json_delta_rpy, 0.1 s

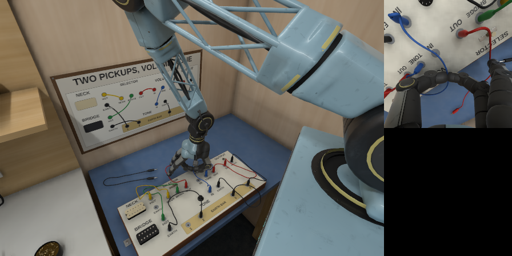R 508 -180 49, 6 3 -100, 87 49 7, 0, tips 0 -11 158, 30 98 175, 0 6 160, -30 96 176. Base. Camera 182 341 724, 44 -68 -59, -84 -55 2

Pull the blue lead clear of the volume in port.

{"arm": {"position": {"x": -0.4, "y": -0.7, "z": 8.3}}}
